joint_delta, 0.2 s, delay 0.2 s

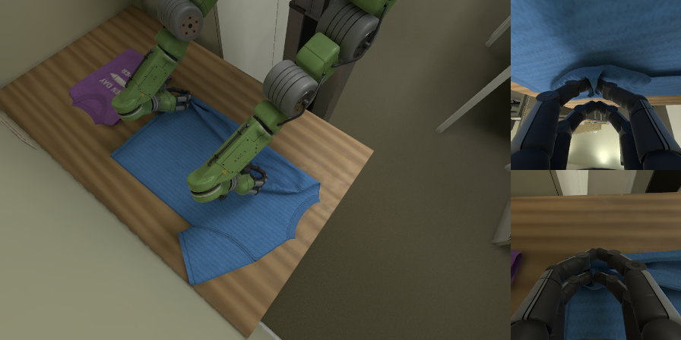R joints 8 33 15 12 107 152 16, 365 -275 775, -81 -5 -58, -6 100 0, 0, tips 18 -3 147, 18 6 148, -18 4 145, -18 -12 145. L joints -8 35 20 11 50 -140 139, 431 163 782, -66 16 -73, -24 -97 0, 0, tips 18 4 147, 18 -11 146, -18 -5 148, -18 5 148. Torso joints 743. Base. Camera 694 369 1576, -32 -27 -91, -67 75 1

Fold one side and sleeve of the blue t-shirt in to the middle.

R499570381535522474524500t500531478i500454463m500461470r500540473 L499588363527465540467500t500485492i500521490m500524486r500477487 B500500500
